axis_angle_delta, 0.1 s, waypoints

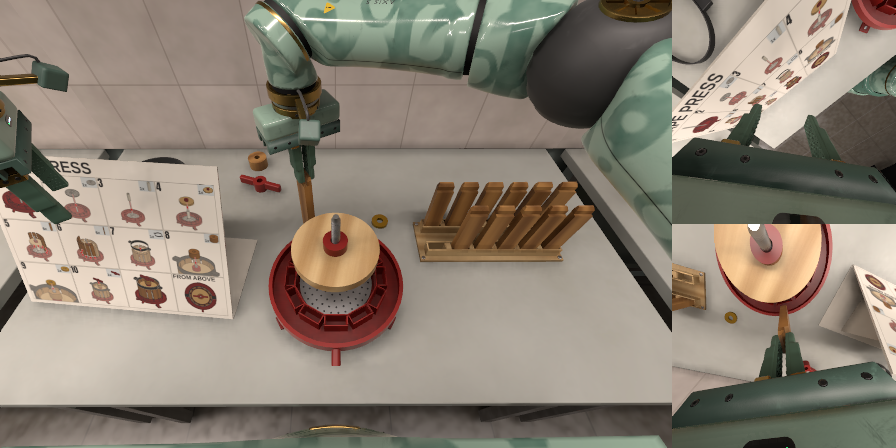R 494 47 1095, 0 -1 -100, -47 88 0, 7. L 403 374 1138, 0 -1 -100, -85 -52 1, 61. Base. Head -1 52. Camera 120 0 1434, 62 -1 -79, -1 -100 0

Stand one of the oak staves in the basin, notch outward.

right position: -7.7 5.8 -0.1; rotation: 0.02 -0.02 -1.00 24.0; gripper: 0.0
left position: 0.0 0.0 0.0; rotation: -0.90 -0.42 0.12 0.4
base: 0.0 0.0 0.0
head: 0.4 0.0
